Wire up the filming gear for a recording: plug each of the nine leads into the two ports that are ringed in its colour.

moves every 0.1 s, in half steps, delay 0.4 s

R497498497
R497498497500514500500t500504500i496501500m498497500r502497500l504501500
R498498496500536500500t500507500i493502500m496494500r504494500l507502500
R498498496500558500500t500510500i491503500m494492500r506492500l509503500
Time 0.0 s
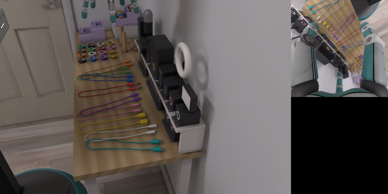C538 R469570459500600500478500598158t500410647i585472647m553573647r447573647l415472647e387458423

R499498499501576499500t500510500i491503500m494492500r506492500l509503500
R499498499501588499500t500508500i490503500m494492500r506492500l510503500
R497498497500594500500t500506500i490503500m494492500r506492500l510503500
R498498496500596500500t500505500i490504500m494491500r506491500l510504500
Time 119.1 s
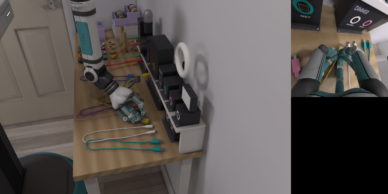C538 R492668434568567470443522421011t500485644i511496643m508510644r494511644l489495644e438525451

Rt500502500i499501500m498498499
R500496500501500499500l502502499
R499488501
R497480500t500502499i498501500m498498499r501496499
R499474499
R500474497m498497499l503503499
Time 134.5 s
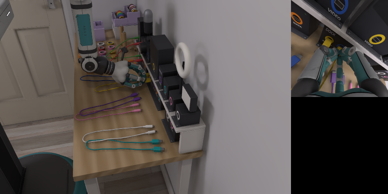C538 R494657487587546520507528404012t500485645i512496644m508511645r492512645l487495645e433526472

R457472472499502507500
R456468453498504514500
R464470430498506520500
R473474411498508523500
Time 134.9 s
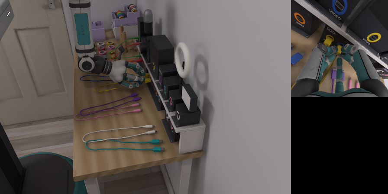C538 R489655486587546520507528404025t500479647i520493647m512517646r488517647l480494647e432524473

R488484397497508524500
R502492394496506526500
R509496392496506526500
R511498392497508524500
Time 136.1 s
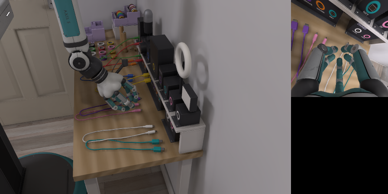C538 R483652429556582505481519404026t500479647i520493647m512517646r488517647l480494647e429501428

hold
hold
hold
hold
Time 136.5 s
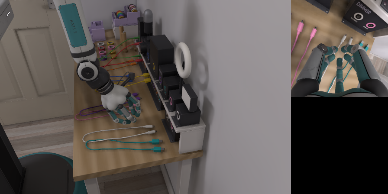C538 R484658423550587503478516404026t500479647i520493647m512517646r488517647l480494647e430505426

hold
R499498501
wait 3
R514506499
R531514501
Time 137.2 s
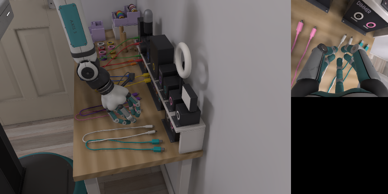C538 R484658423550586502478516404026t500479647i520493647m512517646r488517647l480494647e430505426

R541518502
R543522503
R538524502
R530526503
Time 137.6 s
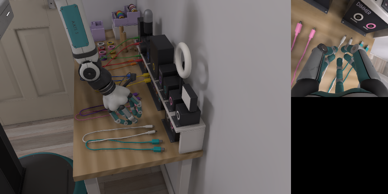C538 R488660423550586502478516404026t500479647i520493647m512517646r488517647l480494647e431507426

R520524502
R511520499
R503514500
R499508499t500501500i499501500m499499500r501499500l502500500
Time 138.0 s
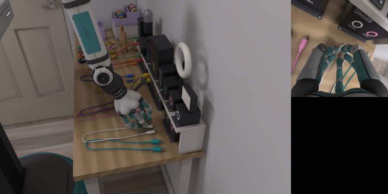C538 R496665424550587502478516404026t500479647i520493647m512517646r488517647l480494647e434514427

R497506500t500503499i496502498m498497499r501497499l503501499
R497506500t500505498i493502497m496495497r502495498l505502498
Rt500506497i492502496m496494496r502495497l505503497
R496504499t500503498i496501498m498497498r501497499l502502499
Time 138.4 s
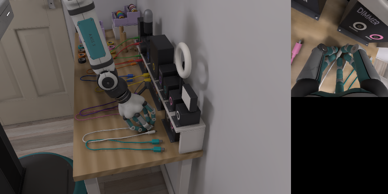C538 R498669424550586502478516404024t500479647i520493647m512517646r490516646l482494646e435518427

Rt500502499i497501499m499498499r501497499l502502499
R496502499t500500501i499500500m500500501r499498500l500502500
R494504500t500501500i498501499m499499500r500498499l501502499
R493504499r500497499l502502499
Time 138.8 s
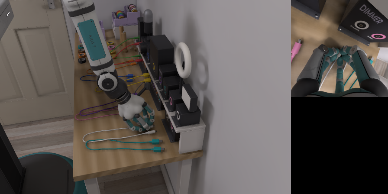C538 R498670424550586502478516404013t500485644i513495644m508512643r493512644l487494644e436518427

Rt500502499i497502499m498498499
hold
R496504499t500501500
hold
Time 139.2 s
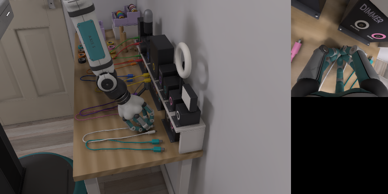C538 R498670424551586502478516404012t500486645i514495644m508511644r494512644l488494643e436518427

hold
Rr500497499l502503499
R494502500501500499500
R493500499501500496500t500501499
R494500497500500494500i496502498
R496498499501500493500i497501499
R494496500501500493500t500501500
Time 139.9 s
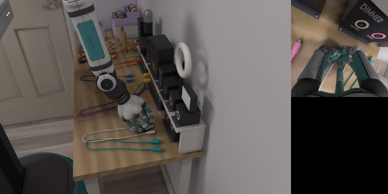C538 R497670424551586503478516404010t500486645i514495644m508510643r494512644l488494644e436519427

R494494500500500492500i498501499r501496499
R497492500500500492500
R499492499501500493500i498501499m499498500l503503499
R497492500t500502499m499498499
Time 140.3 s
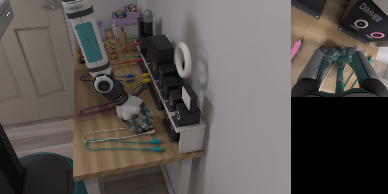C538 R497669424555583503479518404010t500487644i512496644m508510643r494512644l488494644e436519426

R497488500500500497500
R499482499i497501499m498498499
R499478499
R497476500
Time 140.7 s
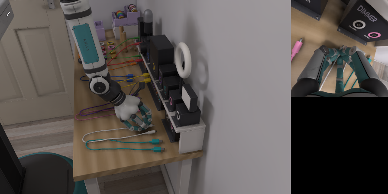C538 R497668424559580503480519404010t500487644i511496644m508510644r494512644l488494644e435519426

R499478501r501495498l503503498
R500486500
hold
hold
